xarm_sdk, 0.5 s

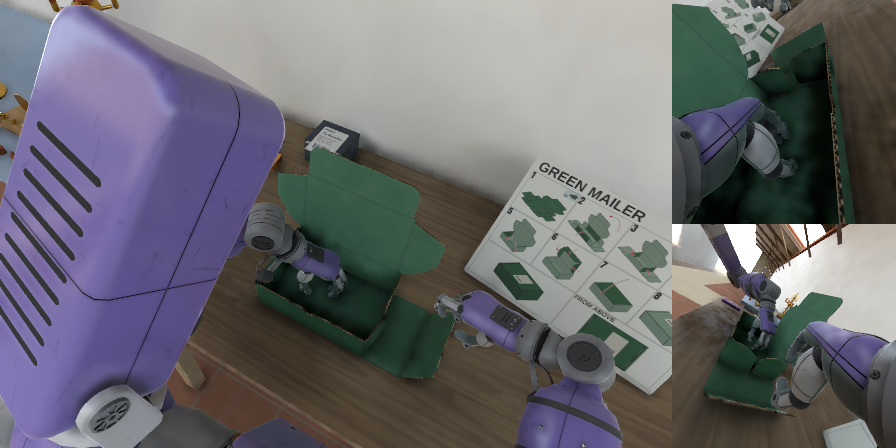R 489 -276 125, 12 45 -88, 23 85 47, 17, tips 17 25 106, 17 69 108, 6 44 74, -10 40 66. L 488 -16 17, 0 0 -100, -50 87 0, 36, tips 15 -21 124, 23 -71 125, 6 -71 125, -10 -41 65. Base. Camera 88 -220 788, 58 26 -77, 48 -88 6
right.set_servo_cartesian([489.5, -275.7, 125.1, 152.1, 0.1, 165.0])
right.set_gripper_position(149)
right.move_thumb(16.8, 24.6, 106.3)
right.move_index(16.9, 69.3, 107.8)
right.move_middle(6.4, 43.5, 73.9)
right.move_ring(-10.0, 40.1, 66.2)
left.set_servo_cartesian([488.3, -16.1, 16.9, -179.8, 0.1, -150.3])
left.set_gripper_position(315)
left.move_thumb(15.3, -20.9, 123.7)
left.move_index(23.3, -71.4, 124.8)
left.move_middle(6.5, -71.5, 124.8)
left.move_ring(-9.7, -40.7, 65.2)
base.move(0.0, 0.0, 0.0)

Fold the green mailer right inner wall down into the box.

right.set_servo_cartesian([490.6, -275.8, 124.4, 152.1, 0.0, 165.0])
right.set_gripper_position(721)
right.move_thumb(15.6, -8.5, 124.2)
right.move_index(22.7, 104.9, 125.2)
right.move_middle(5.4, 95.2, 126.0)
right.move_ring(-9.9, 40.1, 66.3)
left.set_servo_cartesian([487.4, -14.7, 6.2, -179.7, 0.0, -150.4])
left.set_gripper_position(119)
left.move_thumb(16.3, -33.4, 121.9)
left.move_index(23.4, -66.3, 124.0)
left.move_middle(6.5, -66.8, 123.8)
left.move_ring(-9.7, -40.7, 59.9)
base.move(0.0, -0.1, 0.0)
